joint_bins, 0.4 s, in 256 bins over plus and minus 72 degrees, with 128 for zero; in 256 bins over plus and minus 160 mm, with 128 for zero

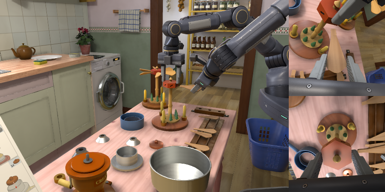R joints -22 60 -18 44 -4 82 136, 637 -95 216, 0 0 -100, -83 56 0, 59. L joints -30 43 -27 95 -115 -47 108, 538 -25 200, 20 -72 -67, -62 -62 49, 40. Torso joints 514. Base. Camera 831 951 482, -7 -95 -31, -100 7 -1

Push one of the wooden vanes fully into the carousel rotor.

128 128 128 128 128 128 128 115 128 128 128 127 127 127 129 70 128 128 128 128
